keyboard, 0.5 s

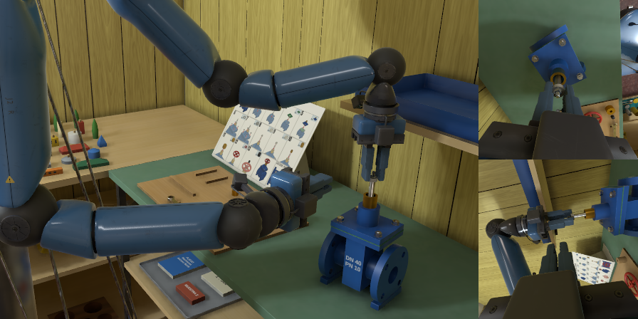R 161 406 921, 69 0 72, 0 100 0, 7. L 288 440 1053, 0 100 0, -99 0 -11, 19. Base. Camera 1497, 1 37 93, 100 -2 0

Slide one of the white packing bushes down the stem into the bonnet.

R> z2 L> f27 x4
